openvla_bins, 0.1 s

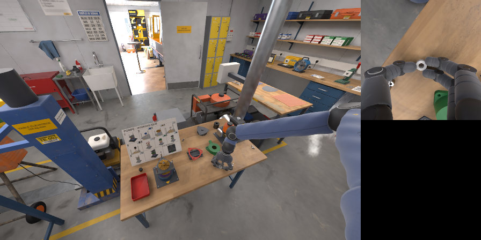R 312 367 937, 0 78 63, -86 -32 40, 14, tips 0 -21 158, 15 18 160, -15 14 160. Base. Camera 882, 0 -77 -63

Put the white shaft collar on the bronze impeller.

128 128 128 128 128 128 17 128 128 128 128 128 128 128 128 128 128 128 128
